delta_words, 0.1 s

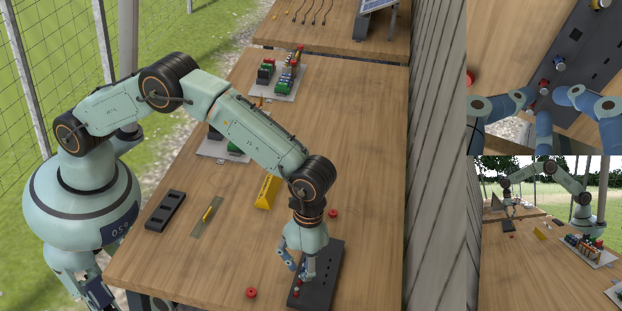R 151 862 734, 0 100 0, 95 0 -32, 21, tips 0 -18 146, 16 9 146, -16 9 147. Base. Camera 935, 0 60 80, 100 0 0

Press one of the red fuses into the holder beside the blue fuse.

R down 11 close 1t500500500i501500500m500501500 B500500500
